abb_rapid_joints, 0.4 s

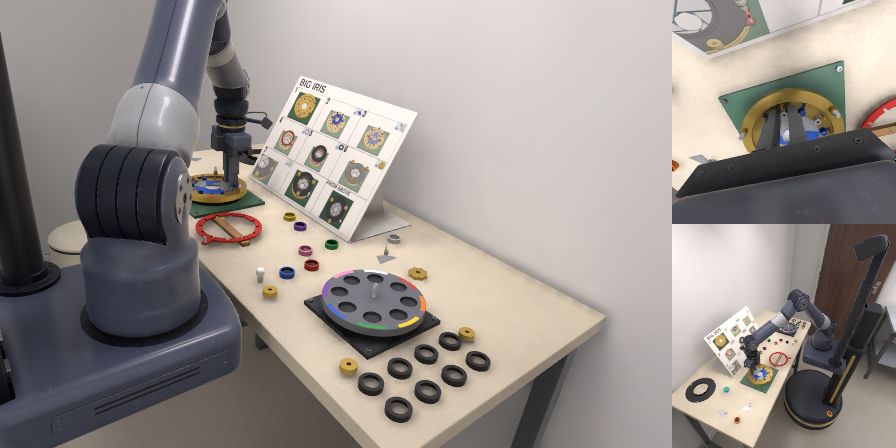R joints -51 54 67 0 60 50, 409 427 41, -1 0 -100, 2 -100 0, 14. Torso joints 488. Base. Camera -108 -571 468, 59 68 -43, 78 -62 9
MoveAbsJ [-50.6,53.9,66.6,0.3,59.7,49.5], vmax, fine, tool0;
g_MoveTo 14.0;
Set_torso [487.6];
Set_base [0.0,0.0,0.0];

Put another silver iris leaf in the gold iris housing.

MoveAbsJ [-50.4,51.8,66.4,0.3,62.1,47.9], vmax, fine, tool0;
g_MoveTo 17.0;
Set_base [0.1,0.0,0.0];
